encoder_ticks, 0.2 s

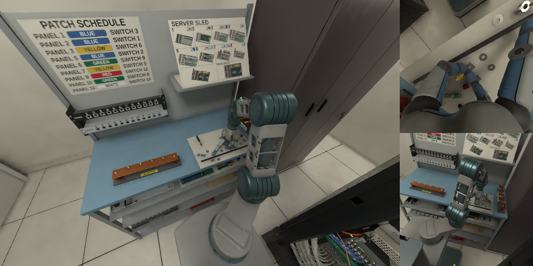R joints 56 -41 12 121 0 46 -32, 462 -226 26, 0 0 -100, 96 28 0, 9, tips 0 -14 158, 124 0 138, 0 14 158, -124 0 138. Torso joints 550. Base. Camera 15 134 675, 67 -25 -70, -35 -94 0
2690,1587,2190,3429,2045,2574,1682,9,0,-14,158,124,0,138,0,14,158,-124,0,138,550,0,0,2048

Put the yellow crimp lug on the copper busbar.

2690,1587,2190,3431,2044,2572,1683,0,0,-8,157,124,0,138,0,8,157,-124,0,138,550,0,0,2048
